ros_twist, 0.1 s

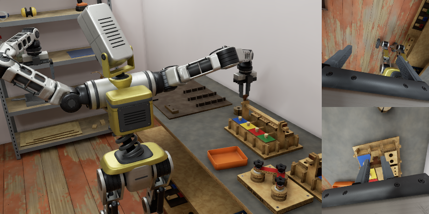R 43 -653 1033, 0 0 -100, -1 -100 0, 27. L 319 315 1220, 0 0 -100, 0 -100 0, 110. Base. Camera -1306 351 1713, 85 -34 -41, -39 -92 -6

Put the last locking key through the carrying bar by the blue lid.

right_twist: {linear: {x: -0.001, y: 0.009, z: -0.056}, angular: {x: 0.00, y: 0.00, z: 0.00}}
right_gripper: {position: 0.000}
left_twist: {linear: {x: 0.000, y: 0.000, z: 0.000}, angular: {x: 0.00, y: 0.00, z: 0.00}}
left_gripper: {position: 0.110}
cmd_vel: {linear: {x: 0.000, y: 0.000}, angular: {z: 0.00}}
